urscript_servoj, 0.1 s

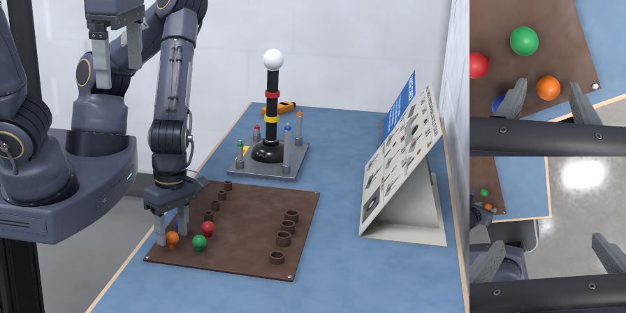R joints -6 2 -11 70 -20 105 -11, 366 -377 1228, 0 0 -100, 0 -100 0, 110. L joints -34 63 14 100 -44 41 51, 344 -107 796, 0 0 -100, -49 -87 0, 52. Torso joints 501. Base. Camera 774 -1291 1482, -22 90 -37, 97 24 1
servoj([-0.1008, 0.0273, -0.1919, 1.2239, -0.3573, 1.8410, -0.1960]) # right
rq_move(0) # right
servoj([-0.5929, 1.0919, 0.2378, 1.7496, -0.7624, 0.7116, 0.8966]) # left
rq_move(134) # left
set_torso([0.501])
set_base([0.000, 0.000, 0.0000])

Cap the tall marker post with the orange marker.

servoj([-0.5956, 1.1112, 0.2245, 1.7471, -0.7729, 0.6900, 0.9031]) # left
set_base([0.000, 0.000, 0.0002])
